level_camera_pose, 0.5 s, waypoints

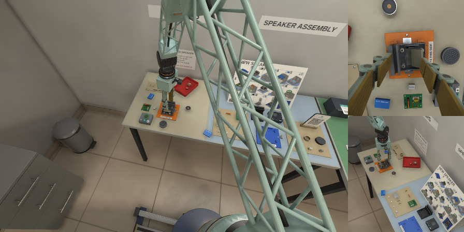R -37 819 698, 0 100 0, -41 0 -91, 70. Base. Camera 901, 0 81 58, 100 0 0
R491705425500600500459500409070 B500500500

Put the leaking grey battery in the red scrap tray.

R490700420500600500407500464070
